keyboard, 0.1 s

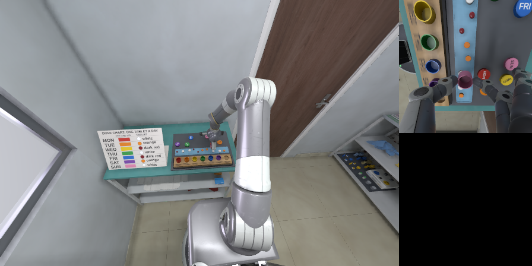R 100 830 597, 0 100 1, -3 -1 100, 31, tips 0 -29 175, 30 108 170, 0 26 178, -30 103 172. Base. Camera 921, 0 76 65, 100 0 0

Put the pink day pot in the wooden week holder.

> d19 s14 x15 index 0 -1 1 ring 0 -2 1
